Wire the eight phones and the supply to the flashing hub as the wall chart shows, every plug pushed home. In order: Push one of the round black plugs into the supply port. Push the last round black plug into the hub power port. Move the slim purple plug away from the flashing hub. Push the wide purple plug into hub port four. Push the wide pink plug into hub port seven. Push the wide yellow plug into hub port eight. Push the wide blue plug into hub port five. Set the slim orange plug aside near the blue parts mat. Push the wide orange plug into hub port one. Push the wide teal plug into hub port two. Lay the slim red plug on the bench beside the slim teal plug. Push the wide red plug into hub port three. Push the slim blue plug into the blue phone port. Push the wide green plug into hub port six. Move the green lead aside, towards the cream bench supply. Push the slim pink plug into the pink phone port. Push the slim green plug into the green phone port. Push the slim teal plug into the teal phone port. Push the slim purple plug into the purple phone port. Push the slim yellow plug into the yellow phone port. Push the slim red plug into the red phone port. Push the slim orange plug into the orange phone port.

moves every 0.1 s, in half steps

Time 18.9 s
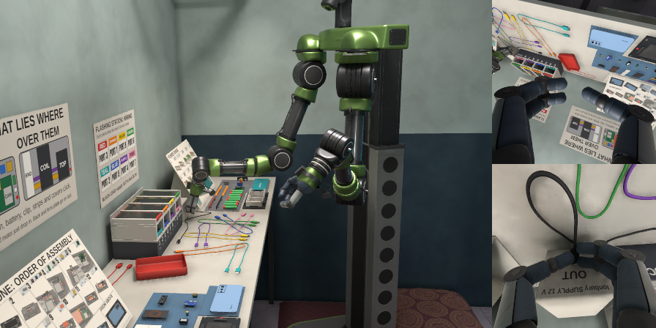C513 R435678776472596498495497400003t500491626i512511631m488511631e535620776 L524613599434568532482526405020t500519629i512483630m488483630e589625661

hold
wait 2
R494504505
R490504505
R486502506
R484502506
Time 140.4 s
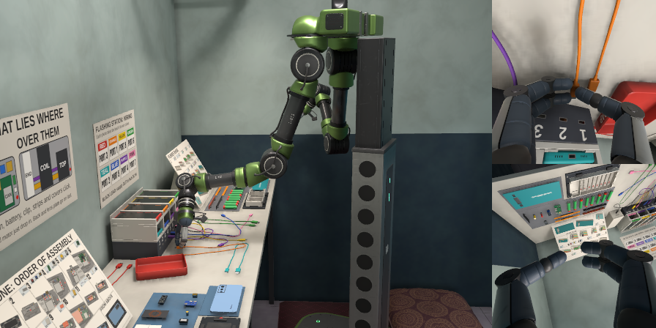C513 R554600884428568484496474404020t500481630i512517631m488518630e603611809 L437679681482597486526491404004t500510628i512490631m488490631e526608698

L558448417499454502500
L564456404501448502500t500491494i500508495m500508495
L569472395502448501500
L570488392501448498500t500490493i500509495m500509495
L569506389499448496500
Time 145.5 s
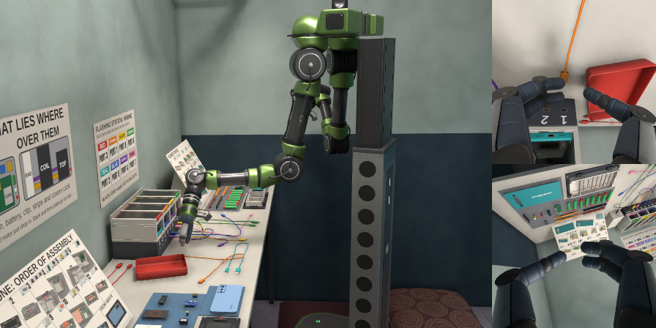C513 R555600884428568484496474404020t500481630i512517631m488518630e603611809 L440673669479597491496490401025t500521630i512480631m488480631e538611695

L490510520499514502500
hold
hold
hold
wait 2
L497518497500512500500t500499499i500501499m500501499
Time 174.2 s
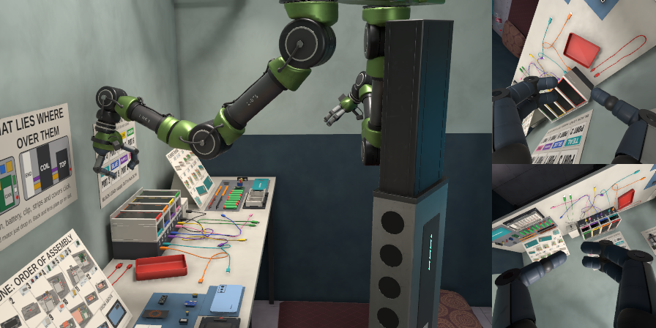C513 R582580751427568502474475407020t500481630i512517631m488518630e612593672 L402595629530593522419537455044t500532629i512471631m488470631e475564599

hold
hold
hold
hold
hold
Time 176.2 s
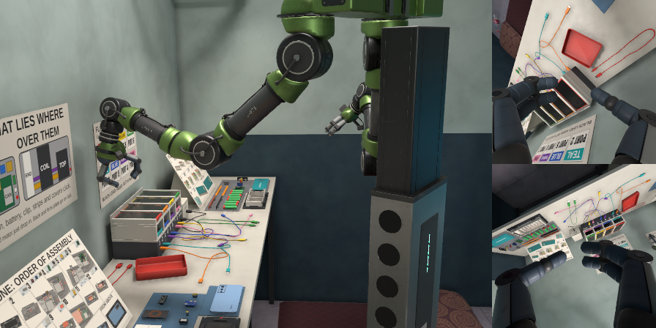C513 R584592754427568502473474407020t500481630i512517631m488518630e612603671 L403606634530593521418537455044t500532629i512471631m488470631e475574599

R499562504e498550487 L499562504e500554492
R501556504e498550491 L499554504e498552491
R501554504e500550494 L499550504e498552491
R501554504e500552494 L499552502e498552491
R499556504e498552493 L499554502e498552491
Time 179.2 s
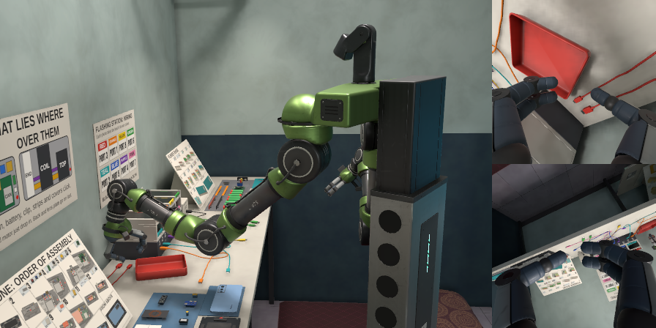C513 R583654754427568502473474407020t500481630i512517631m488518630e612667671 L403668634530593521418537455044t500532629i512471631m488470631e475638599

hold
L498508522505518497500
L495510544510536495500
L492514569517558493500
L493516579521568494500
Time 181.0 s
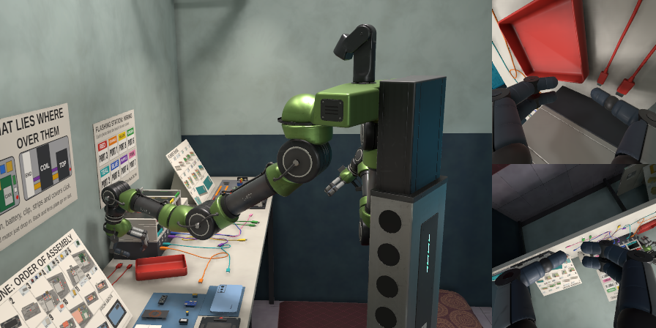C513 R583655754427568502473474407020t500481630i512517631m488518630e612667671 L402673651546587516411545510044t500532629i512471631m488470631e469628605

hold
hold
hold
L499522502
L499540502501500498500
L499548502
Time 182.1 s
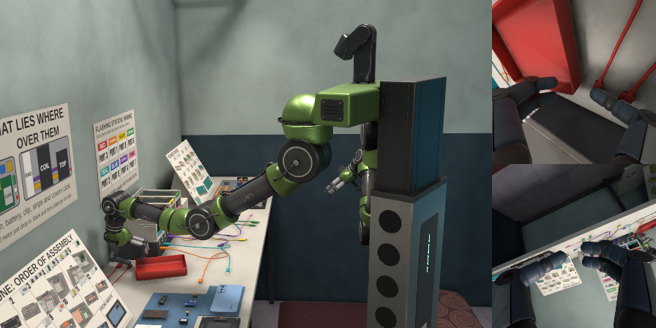C513 R584655754427568502473474407020t500481630i512517631m488518630e612666671 L402681651547587516411545510043t500530628i512471631m488470631e469628605

L499510496
L498508485
R499504504 L495508474t500503502
L492508464
L487508454t500504502
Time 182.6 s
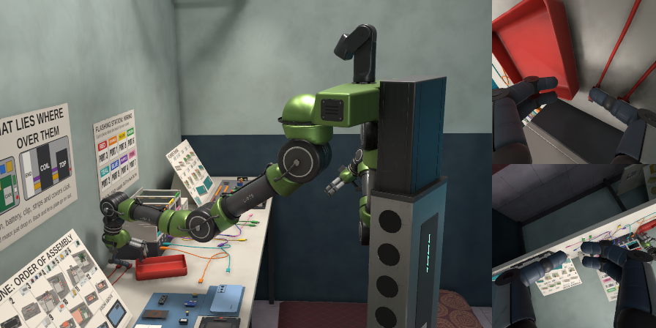C513 R583655754427568502473474407020t500481630i512517631m488518630e612667671 L401681647546587516411545510042t500530629i512471631m488470631e469629603

L481506451
L480504448
L479504450
L483504453
L483504459i500500499
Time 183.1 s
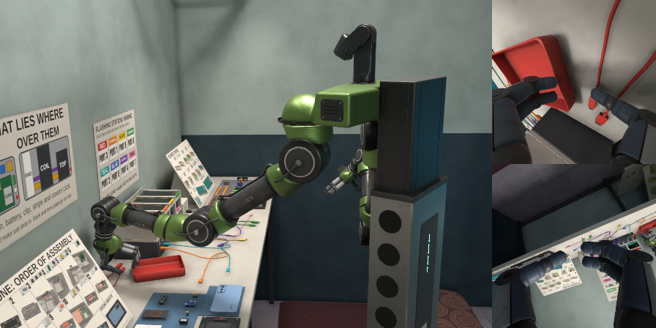C513 R583655754427568502473474407020t500481630i512517631m488518630e612667671 L397682637547587516412546510045t500532630i512470631m488470631e468630597

L488504469t500501500
L491504481
hold
L498500499
L499492502t500501500
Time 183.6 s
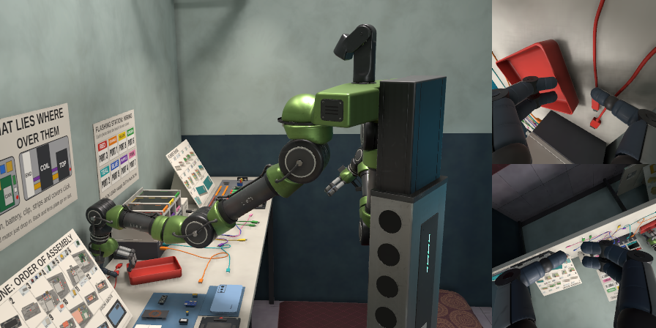C513 R583655754427568502473474407020t500481630i512517631m488518630e612667671 L395682631547587516412546510045t500532630i512470630m488470631e467630595

L498486501499500502500t500496500i500504501m500505500
L493484502500500513500t500488499i500512500m500512499
L489486501501502523500t500488499
L487490500503502532500t500495498i500503499m500504499
L485490500504502535500t500498500i500502500m500502500
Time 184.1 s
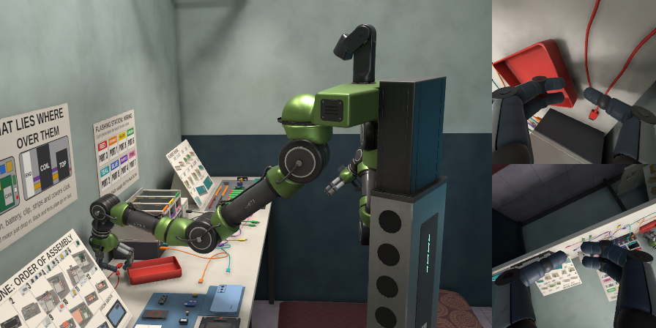C513 R583655754427568502473474407020t500481630i512517631m488518630e612667671 L393678631536592517407535511025t500521629i512480630m488480630e471635594

L485492500504502535500t500496498i500503499m500503499
L484492499504502535500t500490495i500509497m500508497
L484492499504502537500t500499500i500501500m500501500
L484492499504502537500t500496499i500504499m500504499
L485492500505502533500t500504504i500497502m500497502
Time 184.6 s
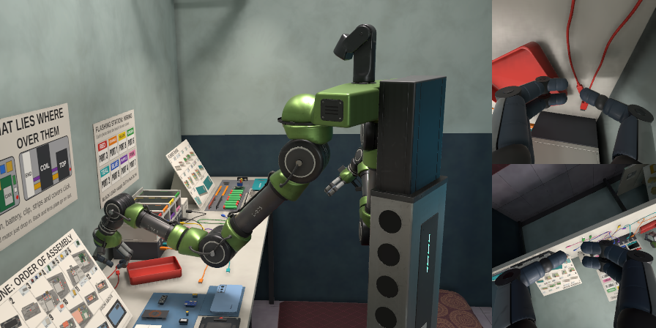C513 R583655754427568502473474407020t500481630i512517631m488518630e612666671 L389676630509598520401507513016t500517627i512484629m488484629e480644592

L487494500504502528500
L492496500502502521500
L494500500502502515500
hold
hold
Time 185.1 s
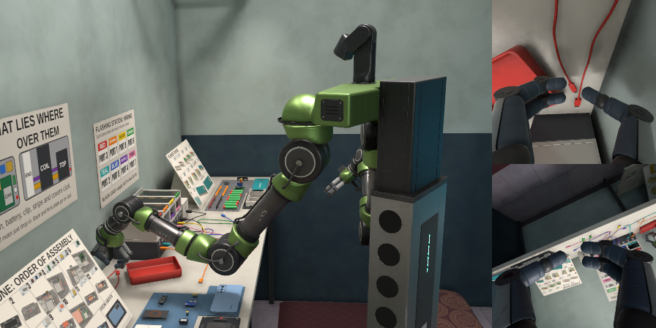C513 R583655754427568502473474407020t500481630i512517631m488518630e612667671 L387674629494597522402491515021t500519630i512482631m488482631e485649590

L499502504
hold
hold
L511504503499486496500t500501500i500499500m500499500
L524506505500472492500
L531506507501464490500
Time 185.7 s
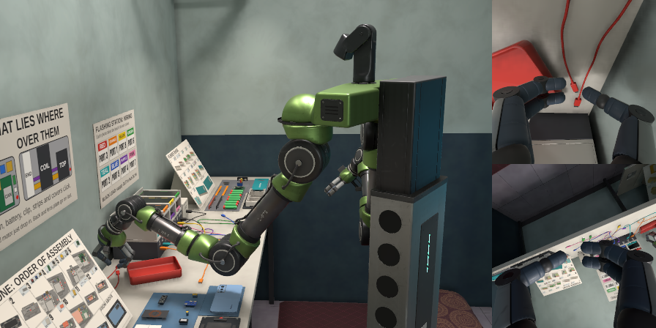C513 R583655754427568502473474407020t500481630i512517631m488518630e612666671 L389674630495597522400494504022t500520630i512481631m488481631e486649590

L533508508500462487500
L531506507500462487500
L531508507500462487500
L531508507500462487500
L530510505501466490500
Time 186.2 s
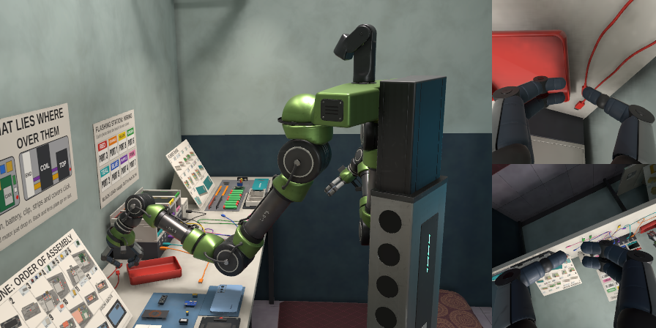C513 R583655754427568502473474407020t500481630i512517631m488518630e612667671 L397675631497598521403503475022t500520630i512481631m488481631e489651593

L522524504500476492500
L511540503
L501544502
L499538502
L499524502
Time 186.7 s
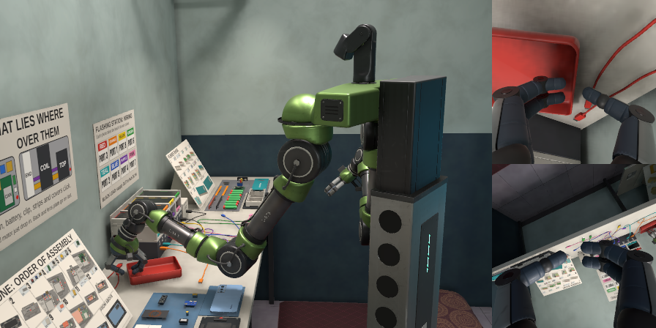C513 R583655754427568502473474407020t500481630i512517631m488518630e612667671 L399683631498598521406506467022t500520630i512481631m488481631e492652593

hold
hold
hold
Lt500495500i500505500m500505500
hold
Lt500495500i500505500m500505500
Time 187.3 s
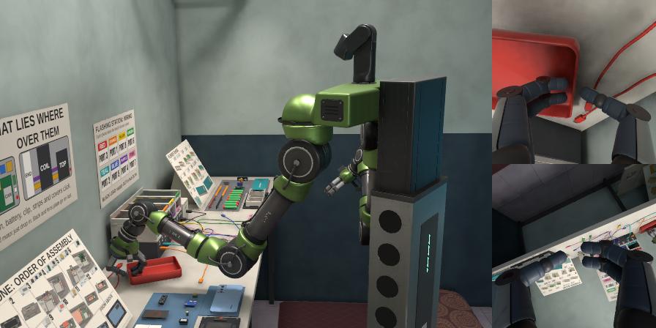C513 R583655754427568502473474407020t500481630i512517631m488518630e612667671 L399683631498598521406505468015t500516630i512485631m488485631e492653592

Lt500495500i500505500m500505500
Lt500495500i500505500m500505500
Lt500495500i500505500m500505500
Lt500495500i500505500m500505500
Lt500495500i500505500m500505500
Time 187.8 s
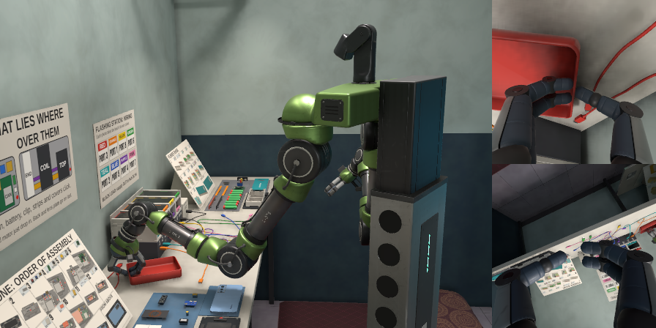C513 R583655754427568502473474407020t500481630i512517631m488518630e612667671 L399683631498598521406505468001t500509630i512491631m488491631e492653592

Lt500495500i500505500m500505500
Lt500498498i500501499m500501499
Lt500497496i500502497m500502497
Lt500495495i500504497m500504497
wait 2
L504502507500502500500
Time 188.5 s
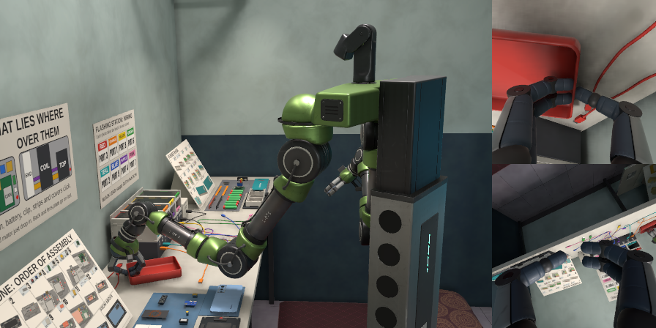C513 R583655754427568502473474407020t500481630i512517631m488518630e612667671 L399683631498598521406505468000t500508629i512492630m488492630e492653592

L508502515500504500500
L511502518500506500500
L513502520500506500500
L513502519500506500500
L513502520500506500500
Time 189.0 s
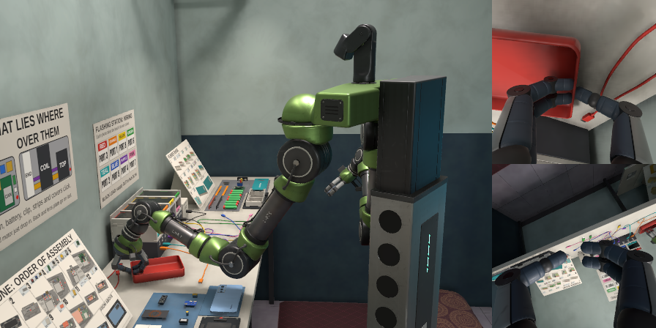C513 R583655754427568502473474407020t500481630i512517631m488518630e612667671 L402683634499598522404505472000t500508629i512492630m488492630e493653593

L513502520498508499500
L513502520
L513502519500506500500
L513502519500506500500
L513502519500508500500
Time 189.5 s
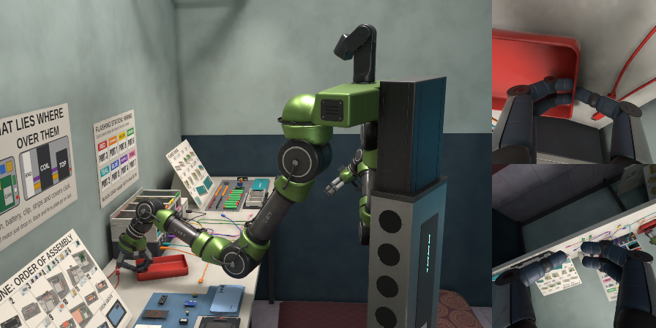C513 R583655754427568502473474407020t500481630i512517631m488518630e612667671 L405683638500598521403505477000t500508629i512492630m488492630e495654594

L511502518500506500500
L507504512500504500500
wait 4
Lt500498499i500502499m500502499
Lt500501500i500501500m500501500
Lt500502500i500498500m500498500
Lt500502500i500497500m500497500
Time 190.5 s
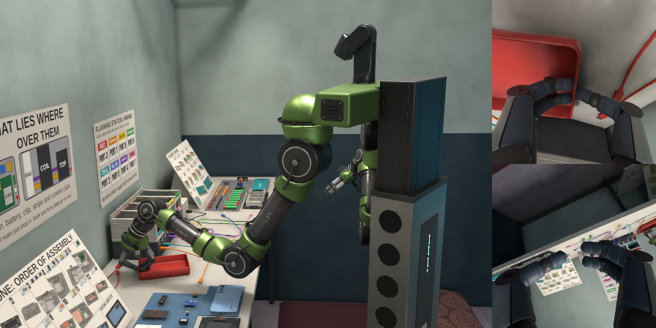C513 R583655754427568502473474407020t500481630i512517631m488518630e612667671 L406683640501598521402505479001t500510629i512492631m488492631e495654594

Lt500503500i500496500m500496500
Lt500508500i500492500m500492500
Lt500509500i500491500m500491500
hold
hold
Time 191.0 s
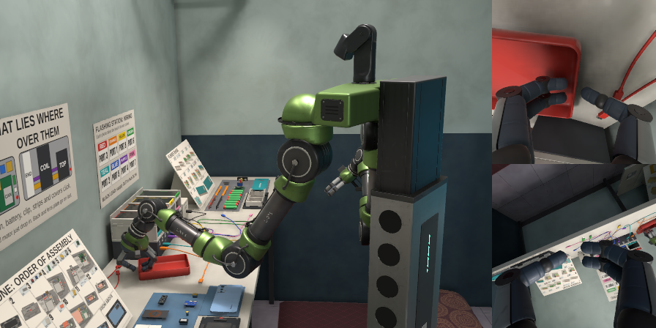C513 R583655754427568502473474407020t500481630i512517631m488518630e612667671 L406683640501598521402505479020t500519629i512483631m488482631e495654594

hold
L501496504
L501484504
L499472504
L499464502
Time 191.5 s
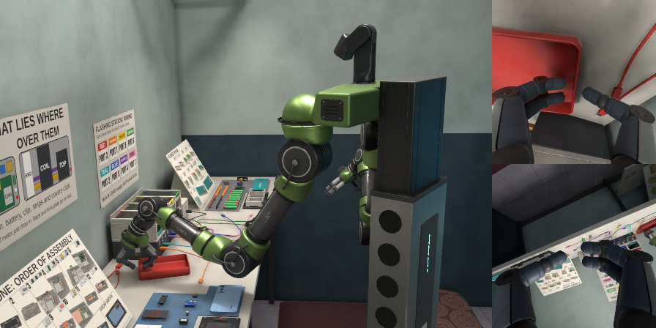C513 R583655754427568502473474407020t500481630i512517631m488518630e612667671 L406681640501598521402505479022t500520629i512481631m488481631e495654595

L475458499499498504500t500499499i500501499m500501499
L435456495496492513500t500496498i500503499m500503499
L411468492494488519500t500499500i500501500m500501500
L414490493494490519500t500498499i500502499m500502499
L439508496495494515500t500501502i500499501m500499501
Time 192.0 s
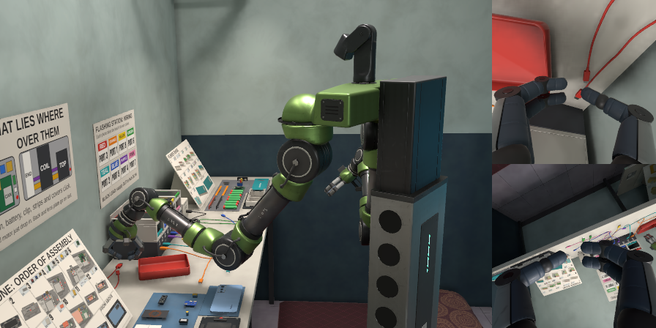C513 R583655754427568502473474407020t500481630i512517631m488518630e612667671 L393673638491598519404496474019t500518628i512483630m488483630e487648597

L463514499497498511500t500501501
L481510501m500499501
L491506502
hold
hold
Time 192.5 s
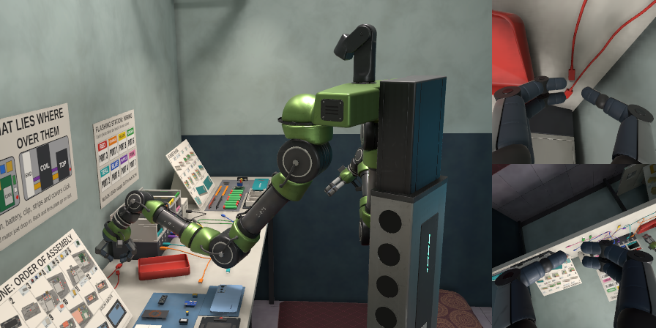C513 R583655754427568502473474407020t500481630i512517631m488518630e612667671 L388674638486597517404491473020t500519629i512482631m488482631e486647598

hold
hold
L499520504500494500500
L498538506500490500500
L498550508
L498550506
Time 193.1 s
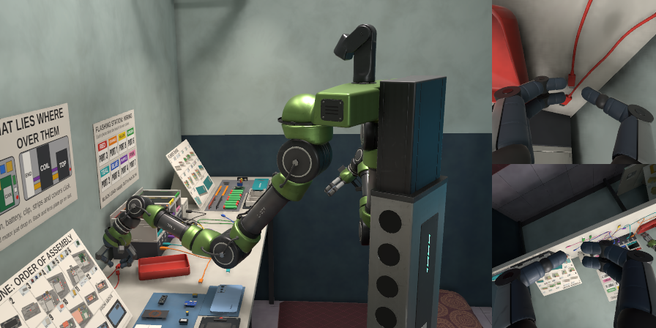C513 R583655754427568502473474407020t500481630i512517631m488518630e612667671 L387680638485597517405491469020t500519629i512482631m488482631e487648598

L499542504500498500500
L501534504
L499522504
L499516504
L499510502
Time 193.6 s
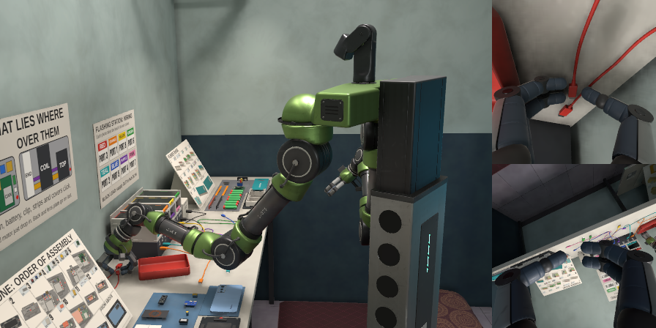C513 R583655754427568502473474407020t500481630i512517631m488518630e612667671 L387685638485597517406491468020t500519629i512482630m488482631e488648598

hold
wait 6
L499504502t500496500i500503501m500504500
Lt500495500i500504501m500505500
Lt500495500i500504501m500505500
Lt500495500i500505500m500505500
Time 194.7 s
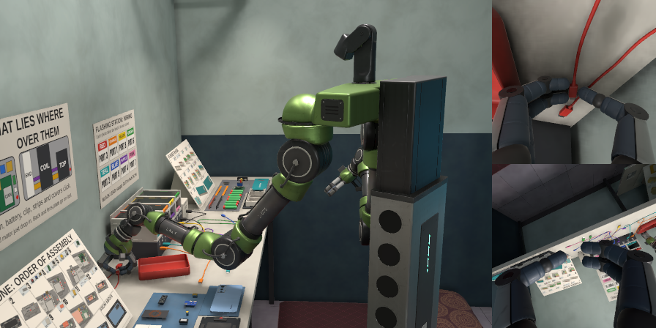C513 R583655754427568502473474407020t500481630i512517631m488518630e612667671 L388686638485597517406491468011t500514629i512486630m488487631e488648598

Lt500495500i500505500m500505500
L499504504t500495500i500505500m500505500
Lt500499499i500501500m500501499
Lt500497497i500502498m500503498
hold
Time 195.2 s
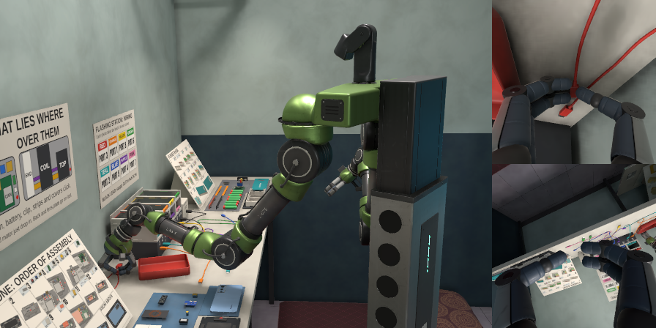C513 R583655754427568502473474407020t500481630i512517631m488518630e612667671 L388686638485597517406491468005t500511629i512489630m488489631e488648598

Lt500496498i500503498m500504498
hold
Lt500496499i500504499
Lm500505498
hold
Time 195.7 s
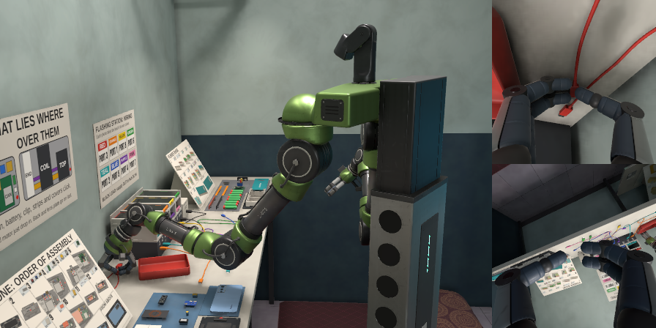C513 R583655754427568502473474407020t500481630i512517631m488518630e612666671 L388685638485597517406491468004t500510628i512489631m488489631e488648598

Lt500495498i500505498m500506497
L499500502t500494497i500506497
L499492502
L499476504t500493496m500507496
L499458504i500506497
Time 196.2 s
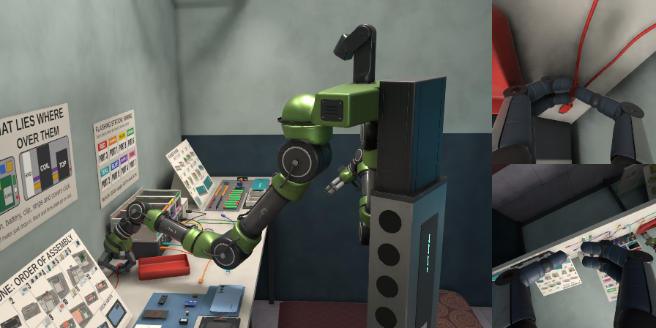C513 R583655754427568502473474407020t500481630i512517631m488518630e612667671 L387683638485597517406491468004t500510629i512489631m488490631e488648598

L506444502t500492495
L520440502
L553446503498506493500t500491494i500507496m500508495
L588454506495514488500
L613464507494522484500
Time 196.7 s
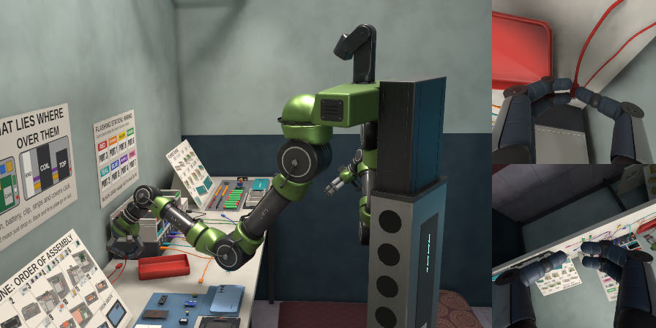C513 R583655754427568502473474407020t500481630i512517631m488518630e612667671 L398670639490598516404494473004t500510629i512489631m488490631e490650598

L627474507495528482500t500489493i500508495m500509495
L635484509495532482500
L638492508496536486500
L638502506497540491500t500488491i500510494m500510494
L639512502499542496500
